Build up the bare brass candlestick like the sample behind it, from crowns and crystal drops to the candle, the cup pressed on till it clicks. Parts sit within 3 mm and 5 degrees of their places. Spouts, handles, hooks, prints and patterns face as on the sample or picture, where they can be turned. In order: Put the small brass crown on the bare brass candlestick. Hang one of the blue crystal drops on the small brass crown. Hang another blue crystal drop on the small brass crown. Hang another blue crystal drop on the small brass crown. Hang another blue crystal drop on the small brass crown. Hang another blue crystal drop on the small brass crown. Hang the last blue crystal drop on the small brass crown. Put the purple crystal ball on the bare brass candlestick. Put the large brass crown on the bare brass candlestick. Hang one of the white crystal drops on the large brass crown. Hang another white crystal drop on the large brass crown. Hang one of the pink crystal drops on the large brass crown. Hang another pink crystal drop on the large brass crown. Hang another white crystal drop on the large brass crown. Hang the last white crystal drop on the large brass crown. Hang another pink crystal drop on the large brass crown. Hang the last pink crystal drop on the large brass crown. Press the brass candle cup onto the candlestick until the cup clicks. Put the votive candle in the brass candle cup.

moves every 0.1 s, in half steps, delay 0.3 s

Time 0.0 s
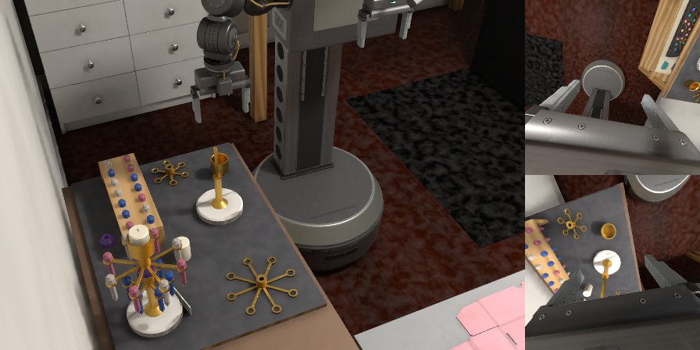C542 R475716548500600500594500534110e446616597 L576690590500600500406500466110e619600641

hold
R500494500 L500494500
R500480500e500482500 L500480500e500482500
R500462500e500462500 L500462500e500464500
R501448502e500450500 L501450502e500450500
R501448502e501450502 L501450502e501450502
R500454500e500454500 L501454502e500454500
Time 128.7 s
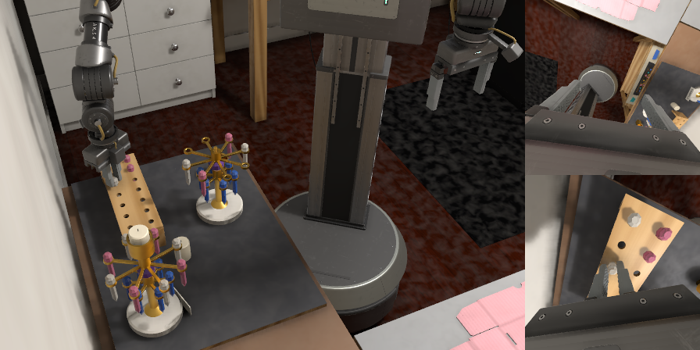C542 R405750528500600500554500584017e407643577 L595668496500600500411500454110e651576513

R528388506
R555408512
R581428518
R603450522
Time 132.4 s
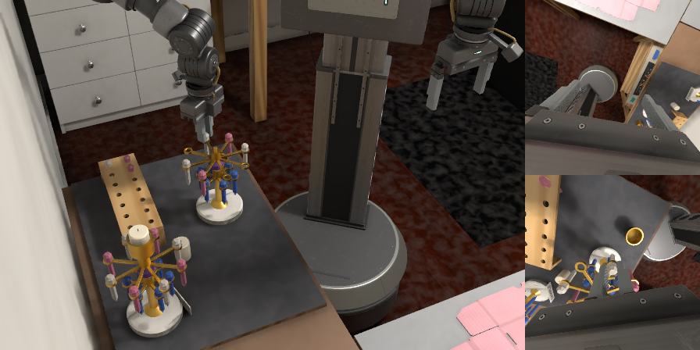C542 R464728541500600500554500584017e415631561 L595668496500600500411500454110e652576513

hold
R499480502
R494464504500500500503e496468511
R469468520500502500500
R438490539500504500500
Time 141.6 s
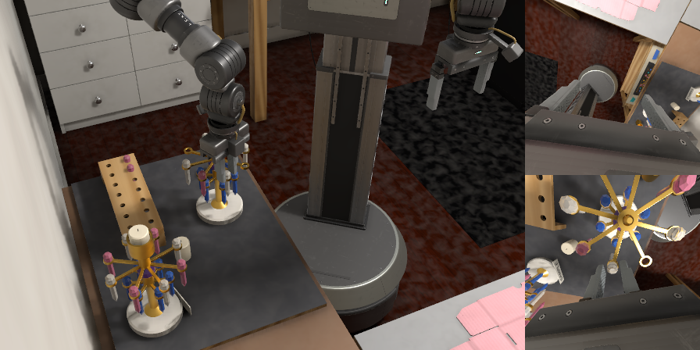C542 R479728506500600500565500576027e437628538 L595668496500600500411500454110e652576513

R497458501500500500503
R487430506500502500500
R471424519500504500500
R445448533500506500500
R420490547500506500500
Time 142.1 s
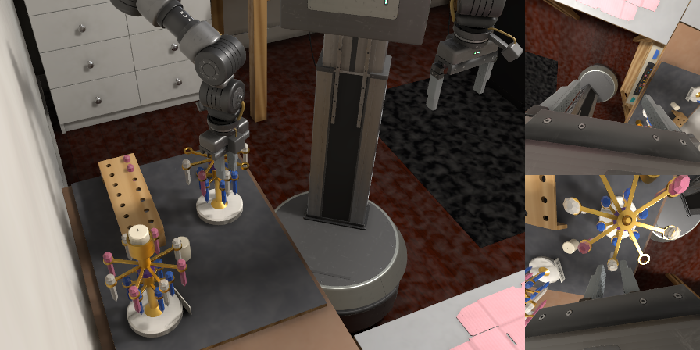C542 R478723506500600500565500576030e436623539 L595668496500600500411500454110e651576513

R405526554e431510570
R403540553500504500500
R405546552500504500500
R410544551500504500500
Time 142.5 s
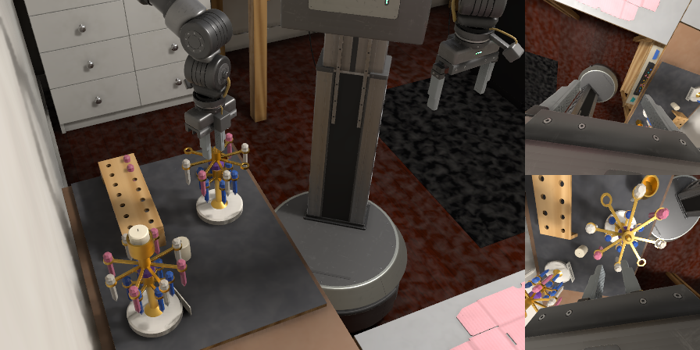C542 R467715513500600499568500573030e424620551 L595668496500600500411500454110e652576513

R410544551500504500500
R409546553500504500500e450544582
R407546553500504500500
R405546554500504500500
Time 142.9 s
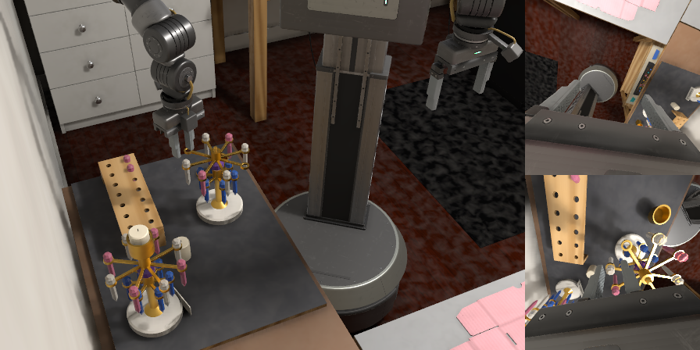C542 R448724523500600500570500572030e412626566 L595668496500600500411500454110e652576513

R405544552499504502500
R410546551501504503500e475536572 Le501500498
R421552545500504500500
R432560538500504500500
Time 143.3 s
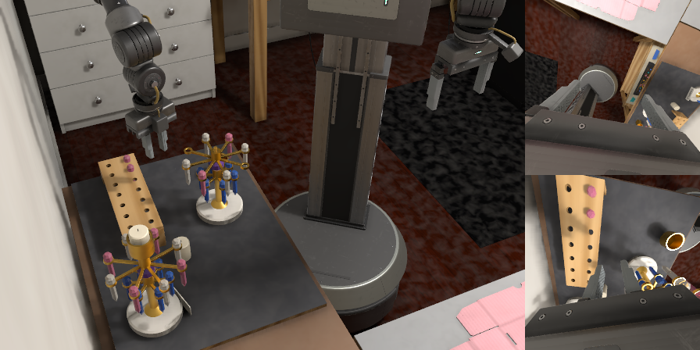C542 R430733533501600500572500570030e405633581 L595668496500600500411500454110e652576513

R455558523500504500500
R479546511
R495528502499502502500
hold
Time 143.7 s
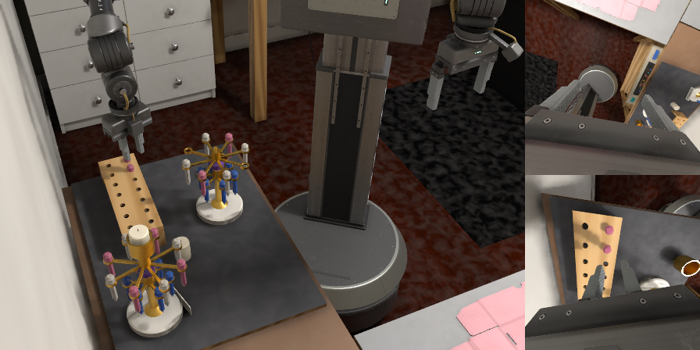C542 R415744542501600500573500568030e402640590 L595668496500600500411500454110e652576513

hold
hold
hold
hold
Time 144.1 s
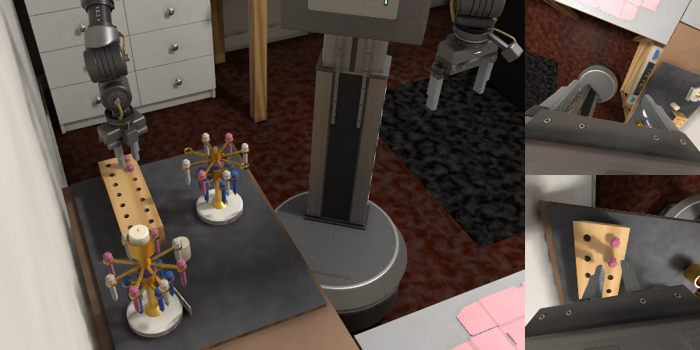C542 R413749543500600500574500567030e402642590 L595668496500600500411500454110e652576513

hold
hold
R500516500
R497532501
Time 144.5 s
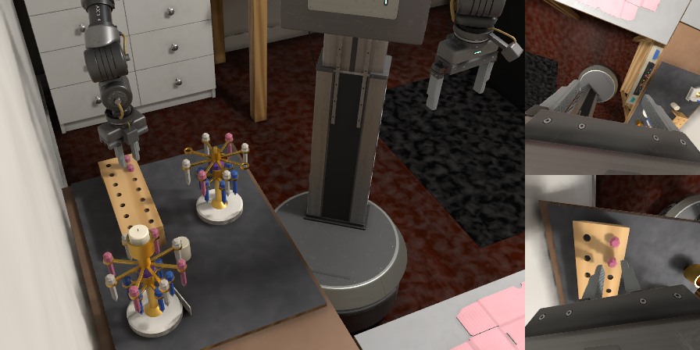C542 R413749542500600500574500567030e402642590 L595668496500600500411500454110e652576513

R497534501
R498522499
hold
R502502501
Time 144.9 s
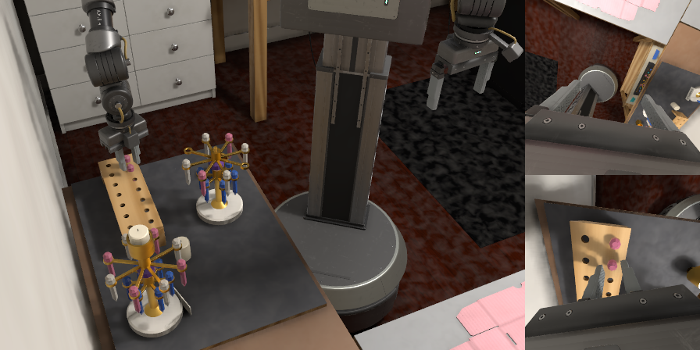C542 R413753543500600500574500567030e403644588 L595668496500600500411500454110e652576513

hold
R501500503500500500479
hold
R500500500
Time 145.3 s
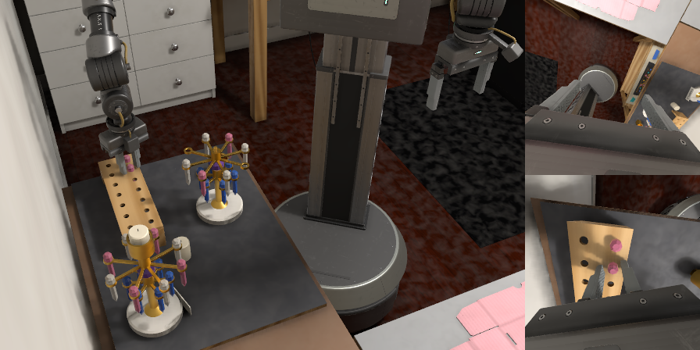C542 R413755542500600500574500567030e403645588 L595668496500600500411500454110e652576513

hold
hold
hold
R500486500
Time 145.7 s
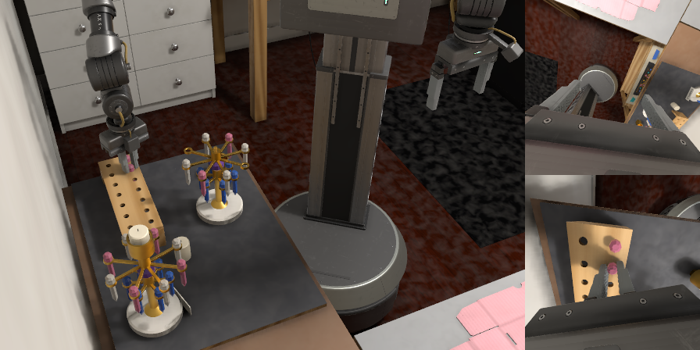C542 R413755543500600500574500567017e403645588 L595668496500600500411500454110e652576513

R500462500
R500430500
R500400500
R504388500e491446529
R511386498
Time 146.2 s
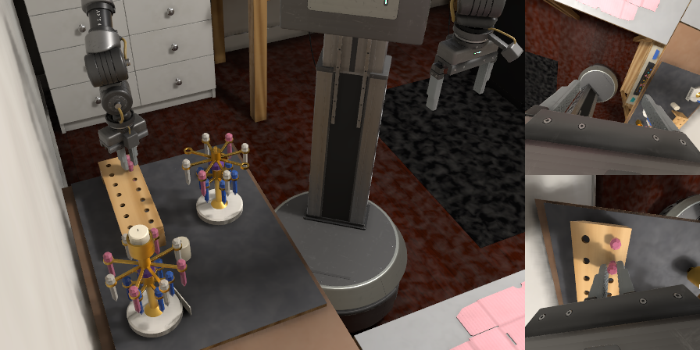C542 R413748542500600500574500567017e402642590 L595668496500600500411500454110e652576513

R529398492
R553416484
R578434476
R594450472e514470446
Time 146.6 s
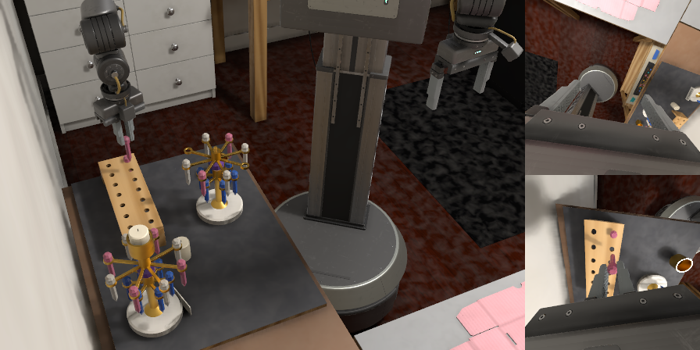C542 R416727542500600499574501567017e401632595 L595668496500600500411500454110e652576513

R599460469e521460433
R601464472e532454422
R599462471e533456423
R596466472e537464424
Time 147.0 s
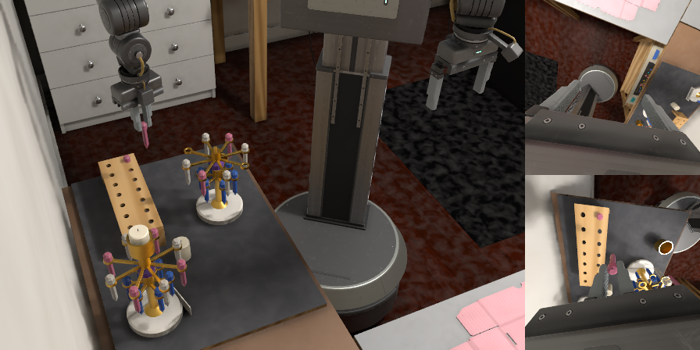C542 R432716537499600500574501567017e404626586 L595669496500600500411500454110e652576513

R579478477
R552500486
R527510491
R510510497
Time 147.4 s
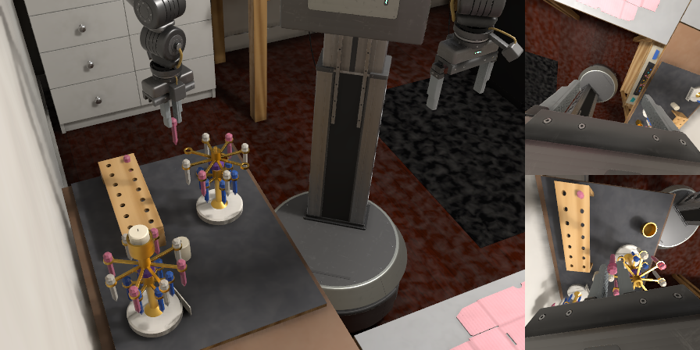C542 R450709531499600500574501567017e411619571 L595668496500600500411500454110e652576513

hold
hold
hold
hold
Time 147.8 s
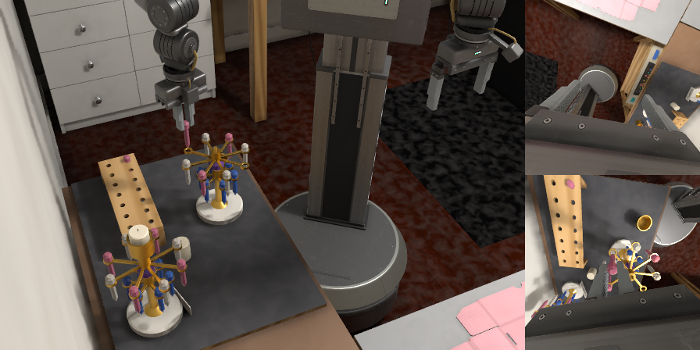C542 R454711530500600500574500567017e412619568 L595668496500600500411500454110e652576513

hold
hold
hold
hold
R501512503
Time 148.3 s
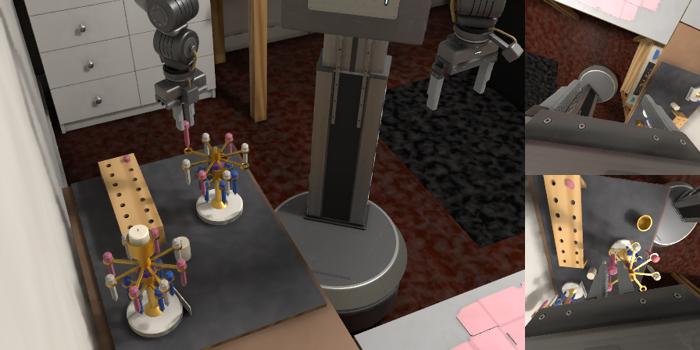C542 R454711530500600500574500567017e412619568 L595668496500600500411500454110e652576513

R501524503
R499534502
R500538500
R500550500
R499562502
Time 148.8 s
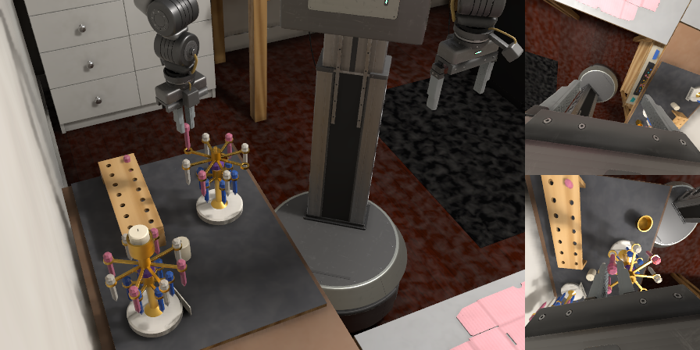C542 R454715531500600500574500567017e412622567 L595668496500600500411500454110e652576513

R499554502
R500538500
R502520501
R502510501500500500510
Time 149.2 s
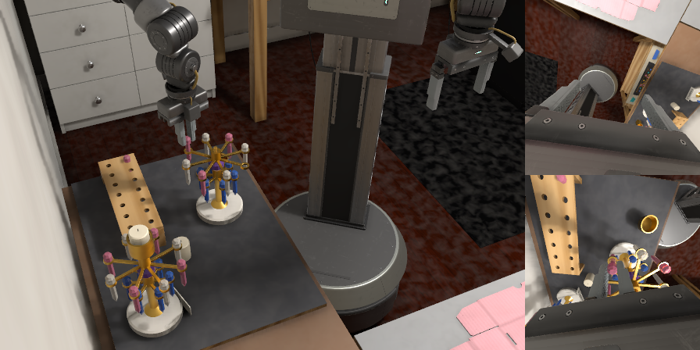C542 R454725531500600500574500567017e412629565 L595668496500600500411500454110e652576513

R500504500
hold
hold
hold
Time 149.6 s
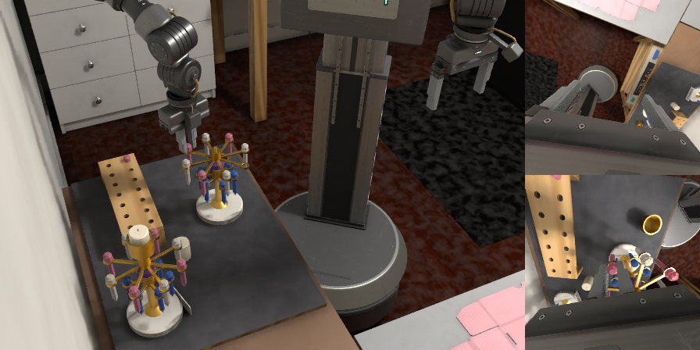C542 R454728531500600500574500567022e412631565 L595668496500600500411500454110e652576513

hold
R500480500e499484504
R496464505500500500503e496474511
R476472523e483478534
R454498549
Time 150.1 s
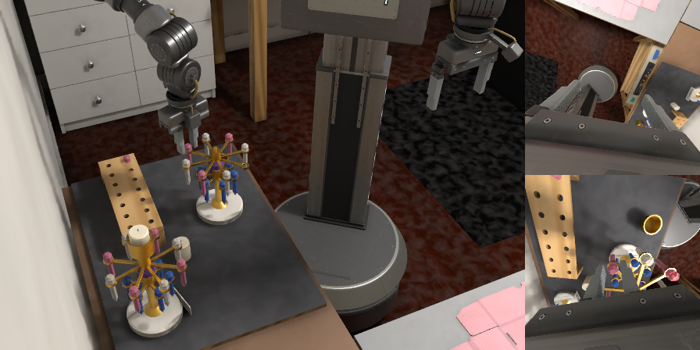C542 R454727531500600500574500567027e412630565 L595668496500600500411500454110e652576513

R432528566
R424544572
R418552569
R415554562
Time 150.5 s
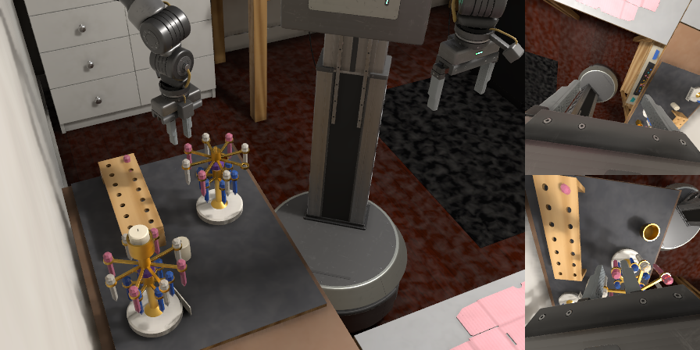C542 R446726538500600500574500567030e407629576 L595668496500600500411500454110e652576513

R410554545
R401552531
R399550513
R401548503
